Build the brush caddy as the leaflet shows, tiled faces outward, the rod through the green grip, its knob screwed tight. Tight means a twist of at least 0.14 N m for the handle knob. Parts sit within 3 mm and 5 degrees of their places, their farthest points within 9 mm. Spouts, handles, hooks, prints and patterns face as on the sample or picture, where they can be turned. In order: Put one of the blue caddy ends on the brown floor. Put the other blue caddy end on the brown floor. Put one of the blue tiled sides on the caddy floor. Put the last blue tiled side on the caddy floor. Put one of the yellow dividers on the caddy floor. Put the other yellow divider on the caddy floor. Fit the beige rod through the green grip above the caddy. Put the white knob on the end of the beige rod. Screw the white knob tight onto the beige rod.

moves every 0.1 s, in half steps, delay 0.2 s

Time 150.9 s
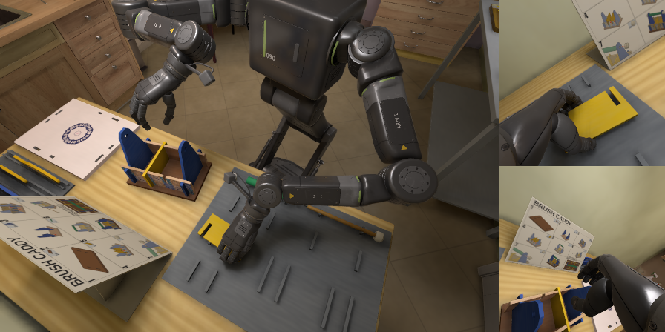C556 R441606358475596489422473444036t515522624i521572626m504572625r488573622l472575610e418573433 L489670300483598509553502585069t515493625i522410625m505409625r488409622l473411609e589611315

R521472498520472514500
R523474500520472514500
R523476500520472514500
R523478500518472515500
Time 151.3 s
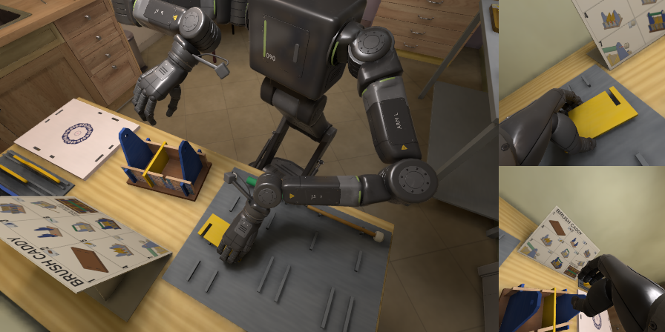C556 R446600357466594497439476425036t515522624i521572626m504572625r488573622l472575610e420565432 L489670300483598509553502585069t515493625i522410625m505409625r488409622l473411609e589611315

R523478500518472515500
R521480501518472515500
R518480501517474517500
R517484503516474515500
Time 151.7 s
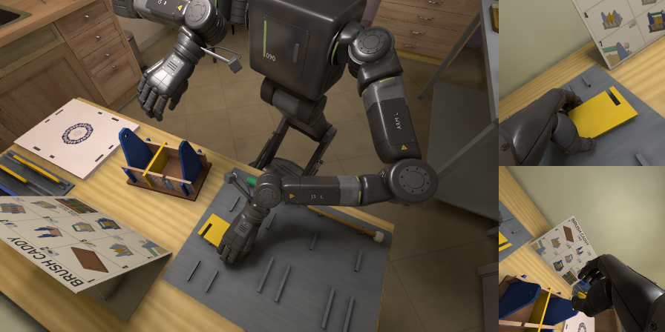C556 R451596357455589503459482411036t515522624i521572626m504572625r488573622l472575610e422559429 L489670300483598509553502585069t515493625i522410625m505409625r488409622l473411609e589611315

R514488503513478513500
R511492503511482511500
R514492503513480513500e508480497
R517488503516476515500
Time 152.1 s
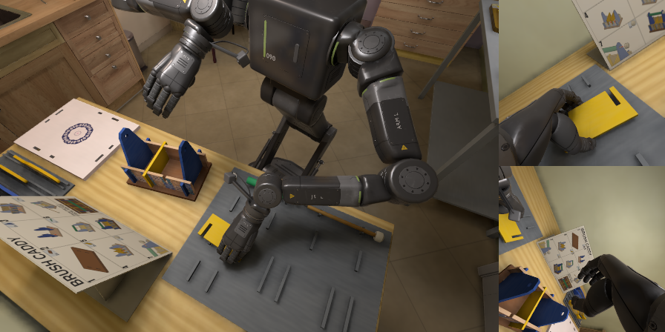C556 R454592357445583504478489403036t515522624i521572626m504572625r488573622l472575610e424556428 L489670300483598509553502585069t515493625i522410625m505409625r488409622l473411609e589611315

R520488503516474518500
R520490503516472518500
R518492501517472520500
R518492501517472520500
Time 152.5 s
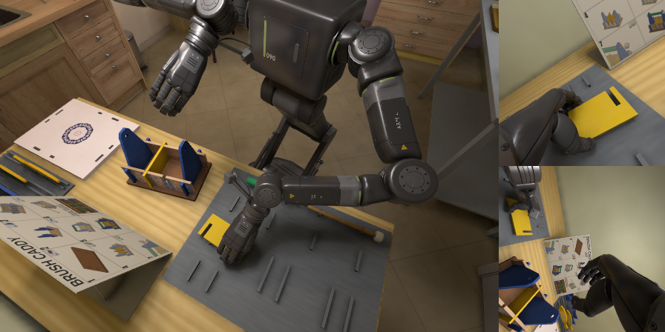C556 R457590357435576502495499400036t515522624i521572626m504572625r488573622l472575610e426551427 L489670300483598509553502585069t515493625i522410625m505409625r488409622l473411609e589611315

R518492501516472518500
R517494503514474517500
R509496503509484511500
R503498503
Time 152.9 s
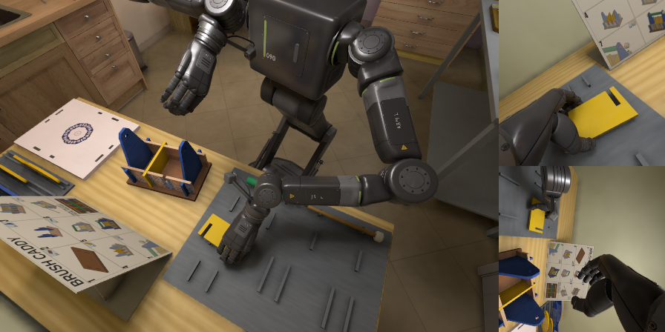C556 R461588356425566496516512402036t515522624i521572626m504572625r488573622l472575610e428548426 L489670300483598509553502585069t515493625i522410625m505409625r488409622l473411609e589611315

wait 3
Lt501453488i499529497r501508500l499501500
R500498506
hold
hold
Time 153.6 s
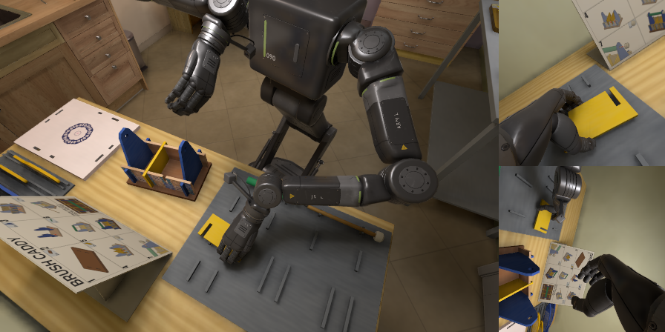C556 R462588356422562493522517404036t515522624i521572626m504572625r488573622l472575610e429548425 L489670300483598509553502585069t515493625i521410625m505409625r488409622l473411609e589611315

hold
R509496503507490510500
R514496503513478518500 L500494503
R518498501514472520500 L500472503
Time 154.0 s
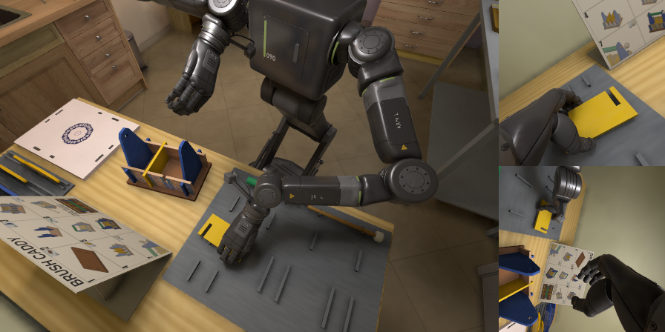C556 R462588356422562493522518404036t515522624i521572626m504572625r488573622l472575610e428548426 L489670300483598509553502585069t515493625i521410625m505409625r488409622l473411609e589611315

R520498503516472521500 L500442503
R518498501514474523500 L500414506
R516500501513474521500 L501398510500502497500e501456484
R513500501510478515500 L502388516499504496500e497450483
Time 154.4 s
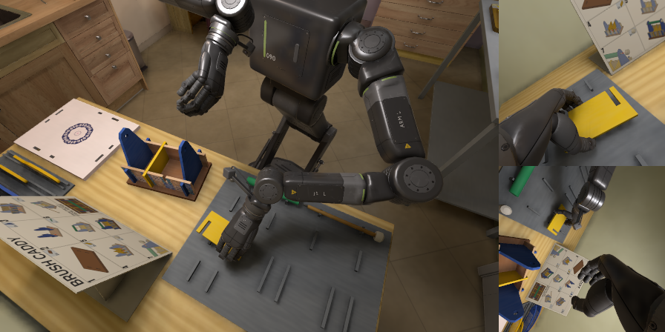C556 R465587355415550483537533413036t515522624i521572626m504572625r488573622l472575610e431545424 L489662300483598508553502585069t515493625i521410625m505409625r488409622l473411609e589609314

R511500503509484511500e508488500 L502388521500506494500e491452486
R511502503510482515500 L502388527500506492500e489452486
R516504501511476520500 L504390530500508492500e480454489
R518504501513472521500 L505392535499510490500e477452489
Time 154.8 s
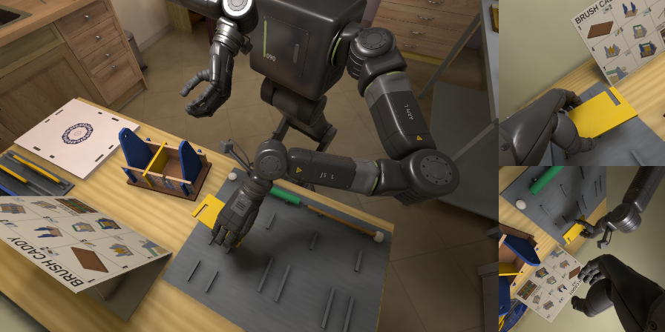C556 R468588355413541474545544422036t515522624i521572626m504572625r488573622l472575610e432543423 L489639303486599509555501583069t515493625i521410625m505409625r488409622l473411609e589599311

R518506501513472521500 L505398541500510489500e470450490
R517510503511474523500 L505412549500512486500
R518512501511474523500 L506434557500514483500
R520514503513472524500 L506470551498512484500
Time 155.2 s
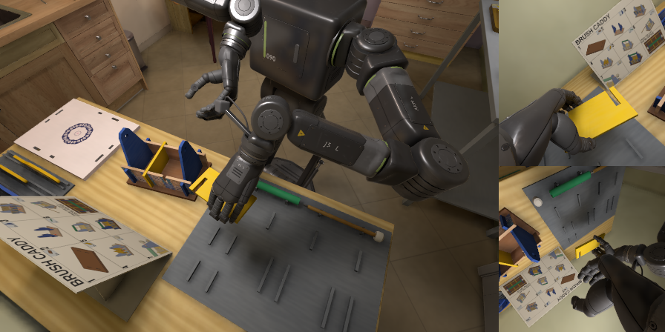C556 R472589354414530460550559437036t515522624i521572626m504572625r488573622l472575610e434541422 L491617310494599509561497579069t515493625i521410625m505409625r488409622l473411609e584589309

R520514503513472524500 L505498541498510487500
R520516503511474523500 L503508525501506493500
R521518501511474523500
R521520501510474524500
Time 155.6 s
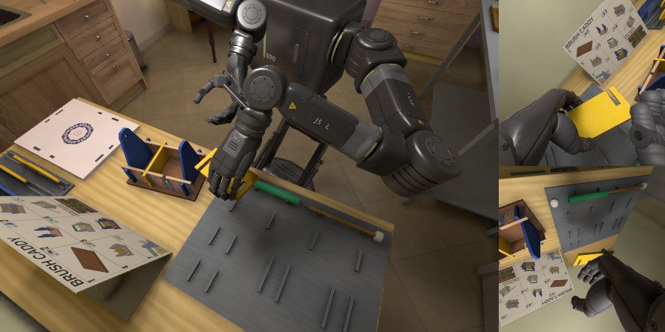C556 R476592353419520445550573453036t515522624i521572626m504572625r488573622l472575610e437540420 L492612320505600508567491574069t515493625i521410625m505409625r488409622l473411609e578584308

R520522503510474524500
R521524504510474524500
R521526504510474524500
R523526503510472524500
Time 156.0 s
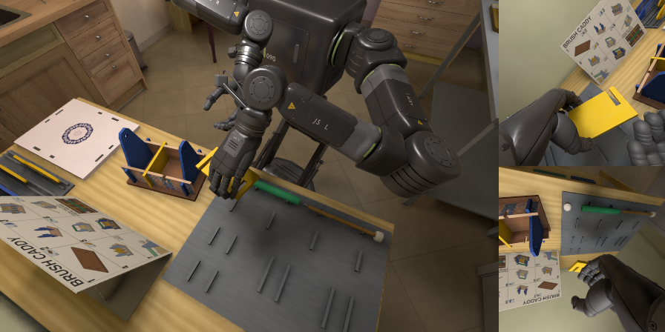C556 R481596352428511431543584469036t515522624i521572626m504572625r488573622l472575610e440540417 L492613320505599509567490574069t515493625i521410625m505409625r488409622l473411609e577584308

R523528503511472523500
R521530504510474524500
R520530503509474523500
R521528501509474523500
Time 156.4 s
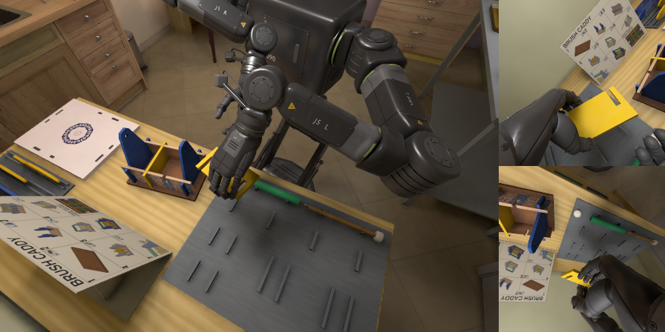C556 R487602351442505419532593483036t515522624i521572626m504572625r488573622l472575610e443540413 L492613320505599509567490574069t515493625i521410625m505409625r488409622l473411609e577584308

R521528501510474524500
R520528497510474524500
R518530490510474524500
R511526474507476521500
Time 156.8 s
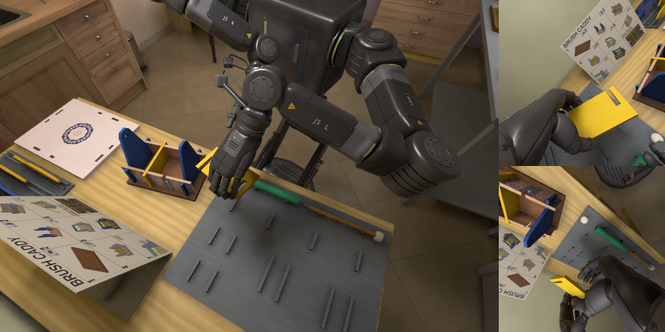C556 R492609351458502409517598495036t515522624i521572626m504572625r488573622l472575610e448540408 L492613320505599509567490574069t515493625i521410625m505409625r488409622l473411609e577584308

R504522462507480518500e506514486
R495512456504488510500e489526492
R491504460e487522496
R491500477e493512499
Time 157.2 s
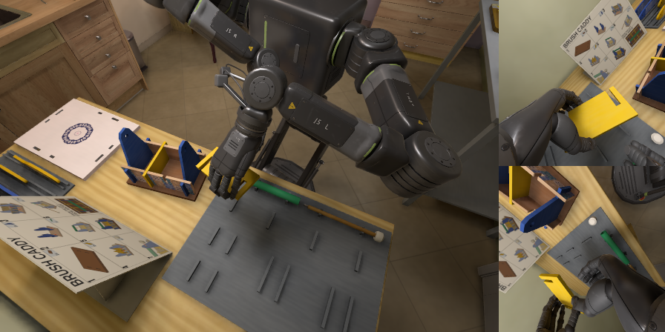C556 R494615344473503404502600502036t515522624i521572626m504572625r488573622l472575610e451542405 L492612320505599509567490574069t515493625i521410625m505409625r488409622l473411609e577584308

R497498494500500500500e497504500
hold
hold
hold
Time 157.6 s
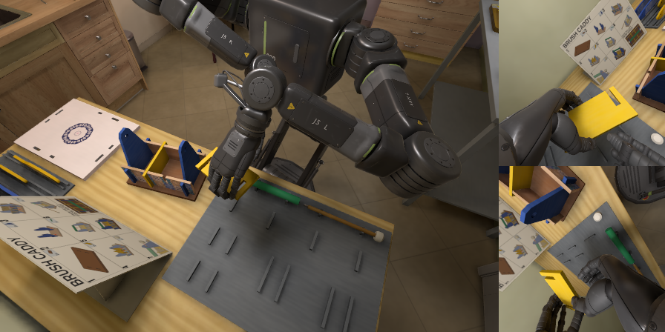C556 R493615339474503403502600502036t515522624i521572626m504572625r488573622l472575610e449545404 L492613320505599509567490574069t515493625i521410625m505409625r488409622l473411609e577584308

hold
hold
L499498504
hold
L499498504
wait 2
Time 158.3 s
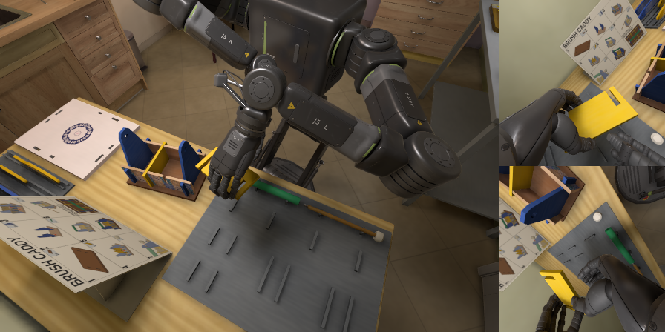C556 R493615339474503403502600502036t515522624i521572626m504572625r488573622l472575610e449545404 L492613320505599509567490574069t515493625i521410625m505409625r488409622l473411609e577584308

R493494487501498504500t500505500i500494500m500495500r500494500l500496500
R487492470503498506500 Lt502454488i499530497m499509500l499500500
R484494459503498506500i500494500m500495500r500494500l500496500
R484496459t500503500i500494500m500495500r500494500l500495500
R488498466t500503500i500494500m500495500r500494500l500495500
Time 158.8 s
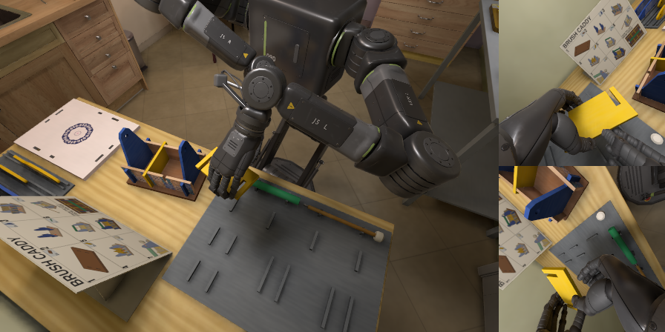C556 R492614336475503403500600503028t515525624i521568626m504569625r488569622l472572610e449544404 L492613320505599509567490574069t515493625i521410625m505409625r488409622l473411609e577584308

R493498476t500503500i500494500m500495500r500494500l500494500
R496498487t500504500i500494500m500495500r500494500l500494500
Rt500504500i500494500m500495500r500494500l501494500
Rt500504500i500493499m500494499r500494500l501493500
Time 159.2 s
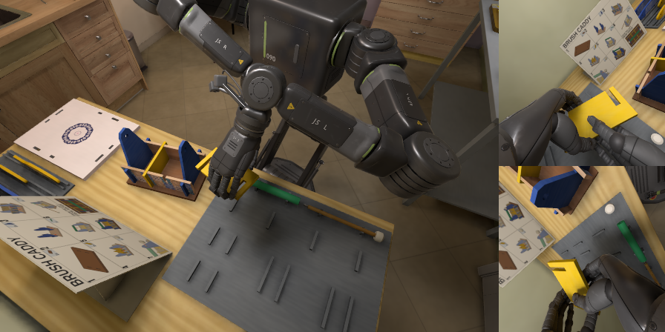C556 R490614327475504403498600504018t515529624i521561626m504563625r488562622l472566610e450545404 L492613320505599509567490574069t515493625i521410625m504409626r488409622l472411609e577584308

Rt500504500i500499499m500494500r500494500l500494500
Rt500504500m500495500r500495499l500494499
Rt500499500m500495500l500495499
Rt501507498i500494498m500499499r500497500l500496500
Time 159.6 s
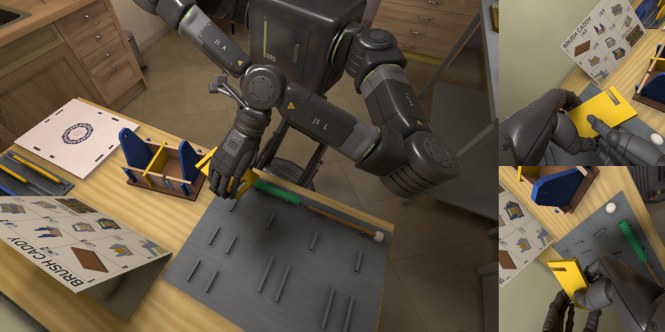C556 R489615327475504403498600504008t515533624i521556626m504556625r488554622l473558610e450545404 L492613320505599509567490574069t515493625i521410625m504409626r488409622l472411609e577584308

Rt503523491i499485495m500495497l500497500
Rt505537481i499478490m501491494r500499500
Rt505539478i499476489m501489494r501494497
Rt505538478i499475488m501488494r501492496l500499500
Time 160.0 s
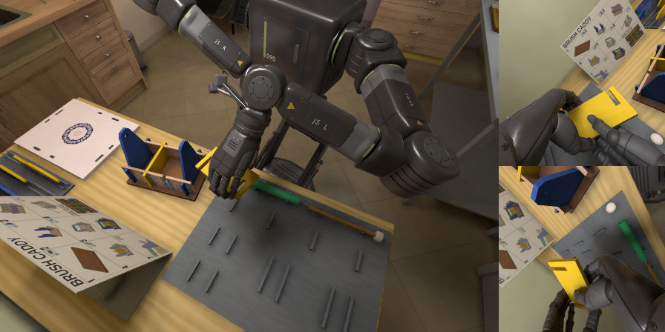C556 R489614327475504403498600504005t515535624i521556625m504554625r487551622l472553609e450545404 L492613320505599509567490574069t515493625i521410625m504409626r488409622l472411609e577584308

Rr501493497
hold
hold
Lt499464494i500523499m500507500r501506500l501500500
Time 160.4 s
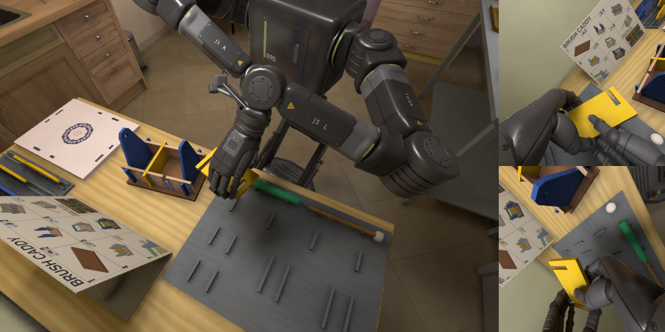C556 R489614327475504403498600504002t516537623i521556626m504553625r487549622l472551609e450545404 L492613320505599509567490574069t516493625i521410625m504409626r488409622l472410609e577584308

Lt499488499i500508500m500502500r500502500l501500500
L500500503t500501500i500499500m500499500r500499500l500499500
Lt500501500i500499500m500499500r500499500l499499500
Lt500501500i500498500m500498500r500498500l499498499
Lt500501500i500498500m500497500r500497500l499497499
Rt503538479i498474487r502493497 Lt499505499i500495500m500494500r500494500l500495498
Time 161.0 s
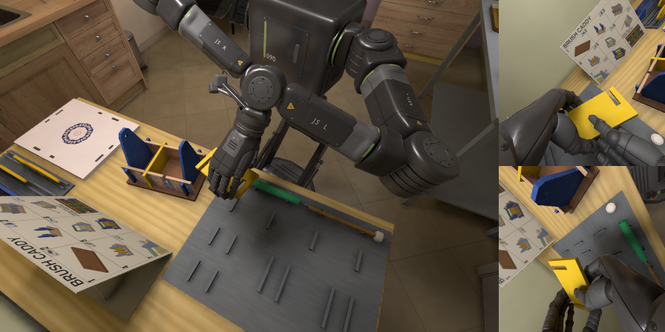C556 R489614327475504403498600505002t516537623i521556626m504553625r487549622l472551609e450545404 L492613320505599509567490574073t516496625i521408625m504408626r488408622l473410609e577584308

Lt499512499i500493501m500490500r500489500l500491496
Lt499514499i500489499m500489500l500491495
Lt500511499r500492500l500492496
hold
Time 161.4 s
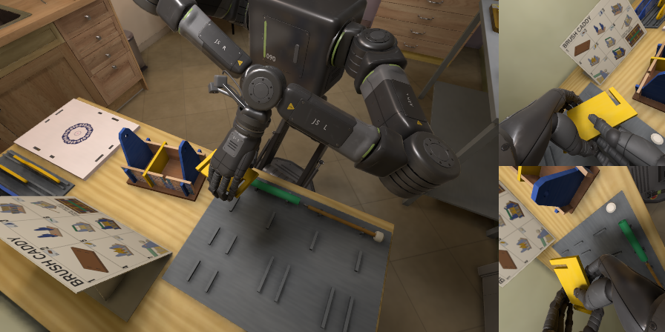C556 R489614327475504403498600504002t517537623i520556626m504553625r488548621l472551609e450545404 L492613320505599509567490574085t516501624i521402626m504401626r487401622l472404606e577584308

Lt500501500
hold
Rt502537479i499473486m500490494r500495497 Li500501500r500501500
L500492503i500501500m500501499
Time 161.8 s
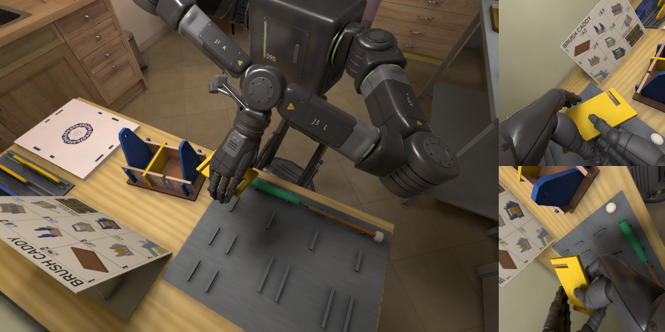C556 R489614327475504403498600504002t517538623i520557626m504553625r488548621l472551609e450545404 L492613320505599509567490574096t515512623i521395624m504394626r487393622l472396602e577584308

L499470501i500499500
L497444500
L494418497497500500500
Rt501537479m502491495 L496400496496502504500
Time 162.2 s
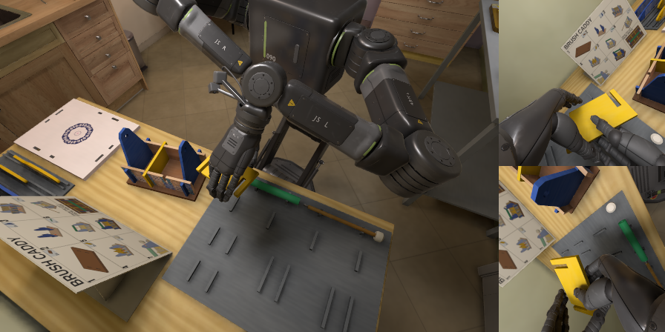C556 R489614327475504403498600504002t517537623i521556626m503552624r487548621l472551609e450545404 L492609320505599509567490574096t515512623i521398626m504395625r487394622l472396602e577583308

L506394497489504511500e506450500
R497498503501500499500 L517398497482506519500e530458501
R486492503503504491500 L530410493479508524500
R469484500504510484500 L541426487476510527500
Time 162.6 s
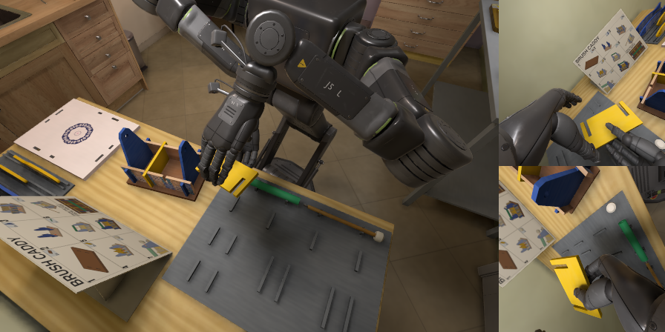C556 R489614327475504403499600504002t517537623i521556626m504553625r487548621l472551609e450545404 L492588318500600503569498573096t515512623i521396625m504395625r487394622l472396602e575574308

R449476498508514477500 L551444480476510527500
R439474496511516472500 L559462474476508527500
R435472498511516469500t500537480r502494497 L570476468476508527500
R438474500511516469500 L578486464478510526500
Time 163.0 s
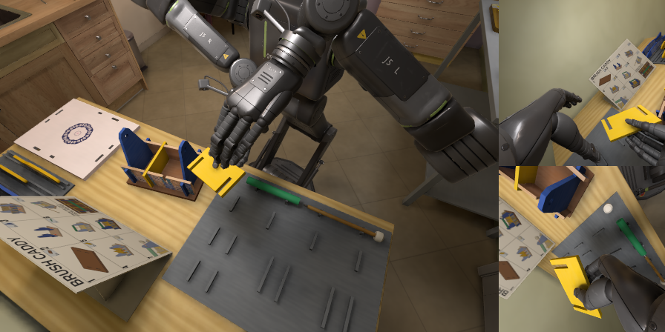C556 R481612326469512406512599509002t517537623i521556626m505553625r487548621l472551609e445544408 L501574314480597487571524566096t515512623i521396625m504395625r487394622l472396602e588571309

R439474505511518469500 L586494458476510527500
R442476507511518469500 L592500455478508526500
R446478512511518469500 L594504455479508524500
R446482515511518469500 L593508454482508521500
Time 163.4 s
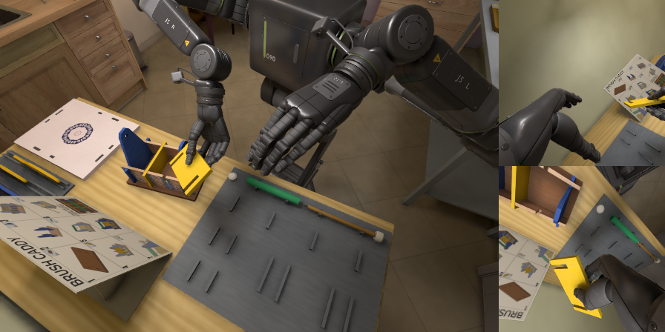C556 R468607326462529412536592514002t516537623i521556626m505553625r488548621l472551609e435544419 L517572304460587472568549555096t515512623i521396625m504395625r487394622l472396602e618578318

R449484520511518469500 L592520455483506517500e606470635
R453488522511518469500 L586530456487506516500e572476615
R456490522511518469500 L575548458490504513500e547480592
R459492522510516470500 L561564464492502509500e527496561
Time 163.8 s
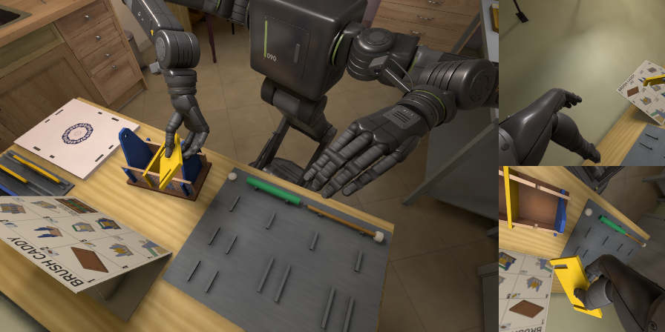C556 R457604330460545420559580515002t516537623i521556626m505553625r488548621l472551609e428547427 L537575294447576464563565544096t515512623i521396625m504395625r487394622l472396602e646574345

R462492524510516470500 L546578473494502506500e517524537
R463494529511518469500 L537586477e510556518
R465496533513518470500 L525588486
R466498537513518470500t499537480i498472485m500491496r501494497 L518584490499502499500
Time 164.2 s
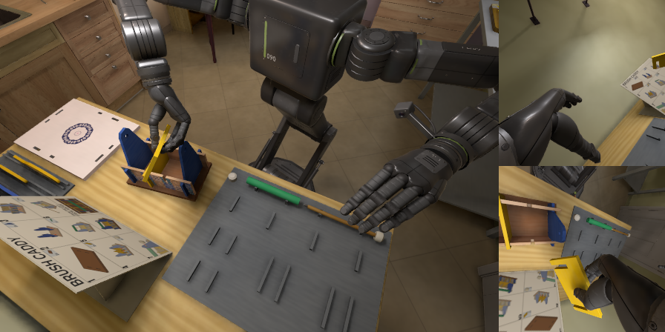C556 R449603335462560429577563512002t516537623i521556626m505553625r488548621l472551609e423551434 L550590287441571461559571540096t515512623i521396625m504395625r487394622l472396602e654574360

R471502541511518469500e482520535 L513574493
R473502544511518469500e483516540 L508554497
R476504550511518469500e483518543 L504532501
R479508552511516469500e483524545
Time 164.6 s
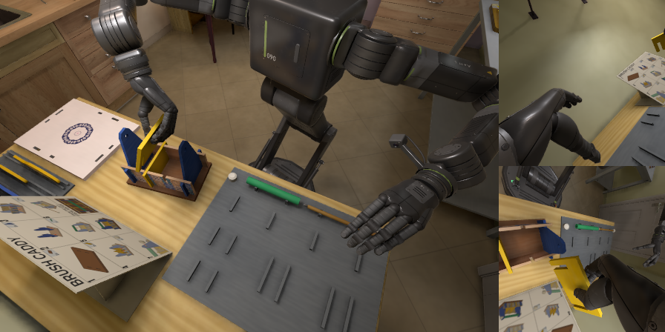C556 R443604343469574440590543506002t516537623i521556626m504553625r488549621l472551609e419555441 L554607284441570461559571539096t515512623i521396625m504395625r487394622l472396602e654589363

R481518557511516469500e485526547 L499500501500500500500
R483530557511518469500
R488556547510516473500
R490586533507510482500
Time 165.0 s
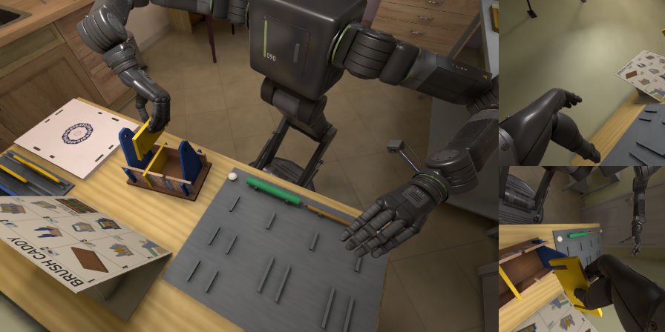C556 R439607355481584450598521497002t516537623i521556626m504553625r488549621l472551609e415560451 L554609284441570461559571539096t515512623i521396625m504395625r487394622l472396602e654593363

R494598517e493542510
R497594506e494538500
R499578501501500499500e497532494
R499556501e499522496
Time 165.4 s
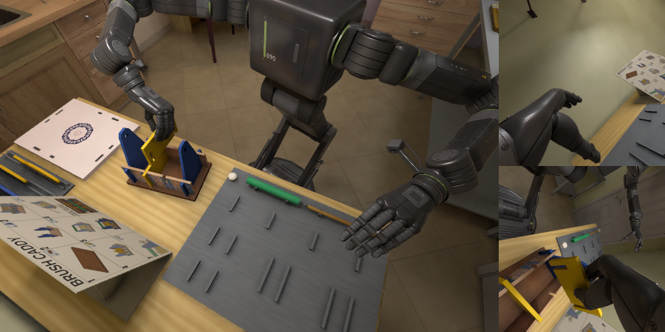C556 R438625361487588455599510491002t516537623i521556626m504553625r488549621l472551609e413570458 L554609284441571461559571539096t515512623i521396625m504395625r487394622l472396602e654593363

R499534501
R499512501 L499498501
hold
hold
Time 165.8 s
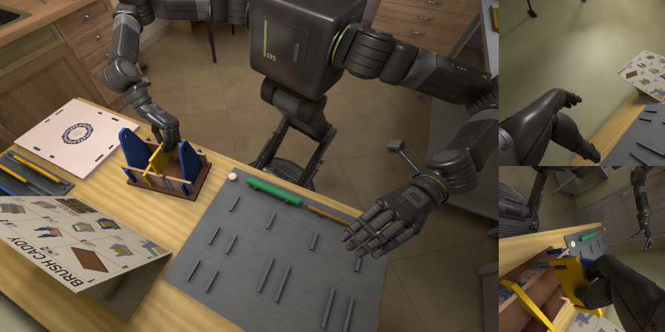C556 R438636361488589455599509491002t516537623i521556626m504553625r488549621l472551609e412575457 L554609284441571461559571539096t515512623i521396625m504395625r487394622l472396602e654593363

hold
Rt499537480r501493496
R499500499
R497500497
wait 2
R499506501500496497500
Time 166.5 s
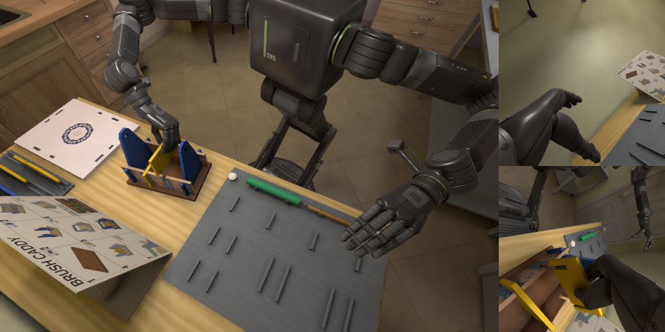C556 R438636361488589455599509491002t516537623i521556626m504553625r488549621l472551609e412575456 L554609284441571461559571539096t515512623i521396625m504395625r487394622l472396602e654593363

R499512501500492494500
R497518500503492494500
R497518500501494496500
hold
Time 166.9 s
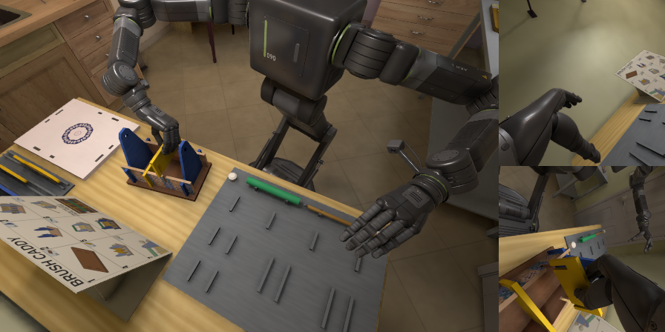C556 R438638361491589455600507495002t516537623i521556626m504553625r488549621l472551609e412577456 L554609284441570461559571539096t515512623i521396625m504395625r487394622l472396602e654593363

R499502501500500500500
hold
Rt498536481m501492496
hold
